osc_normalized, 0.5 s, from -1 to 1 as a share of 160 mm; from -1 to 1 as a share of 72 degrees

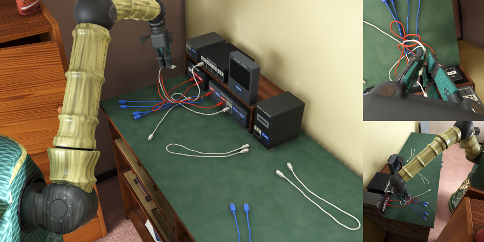R 886 -355 993, -1 -13 -99, 100 -4 -1, 10. Base. Camera -583 -614 1862, 78 11 -62, 11 -99 -3

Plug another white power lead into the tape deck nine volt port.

[0.453, -0.021, -0.445, -0.005, -0.002, 0.362, 1.00, 0.000, 0.000, 0.000]
